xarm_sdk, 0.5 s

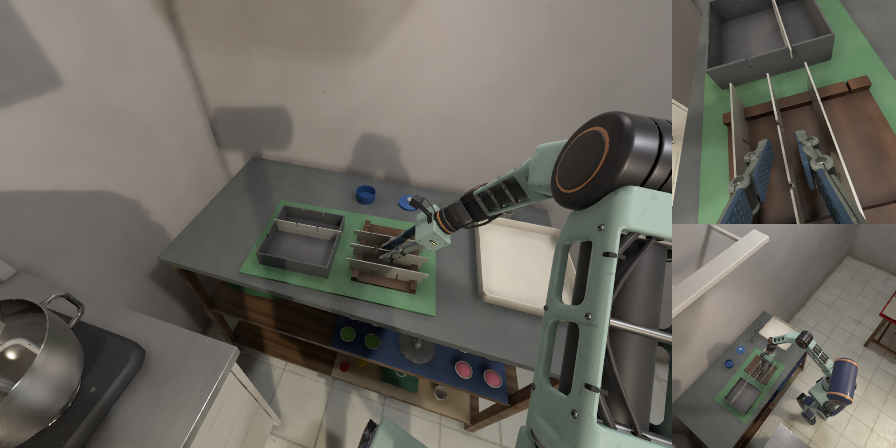R 483 325 64, -20 58 -79, 94 33 0, 31. Base. Head 33 46. Camera -12 180 684, 58 38 -72, 55 -84 0
arm.set_servo_cartesian([483.3, 325.0, 64.1, -179.8, -37.8, 109.1])
arm.set_gripper_position(191)
base.move(0.0, 0.0, 0.0)
head.move(33.3, 45.8)

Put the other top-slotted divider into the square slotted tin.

arm.set_servo_cartesian([482.9, 324.9, 64.0, -179.9, -37.8, 109.1])
arm.set_gripper_position(0)
base.move(0.0, 0.1, 0.0)
head.move(33.2, 45.7)
